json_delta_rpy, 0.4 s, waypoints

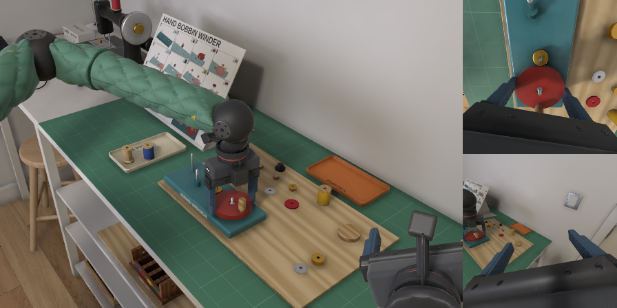R 627 -396 300, 89 42 -17, 45 -79 43, 110. L 714 41 47, 0 0 -100, 95 -32 0, 88. Camera 129 -547 716, 59 60 -54, 71 -70 1

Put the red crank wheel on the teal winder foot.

{"right": {"position": {"x": 0.0, "y": -0.1, "z": 0.0}, "rotation": {"roll": -0.1, "pitch": -0.1, "yaw": 0.0}}, "left": {"position": {"x": 0.0, "y": 0.1, "z": -2.6}, "grip": 1.00}}
